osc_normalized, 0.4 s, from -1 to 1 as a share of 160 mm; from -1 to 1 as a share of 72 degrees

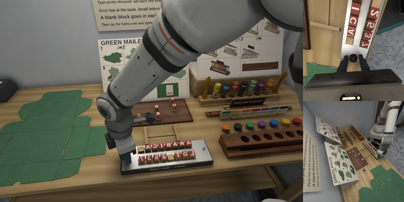R 515 136 45, 0 0 -100, -96 28 0, 34. Base. Camera 226 261 521, 60 -49 -63, -64 -77 -1

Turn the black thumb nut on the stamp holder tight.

[0.000, 0.000, 0.000, 0.000, 0.001, 0.680, 0.39, 0.000, 0.000, 0.000]
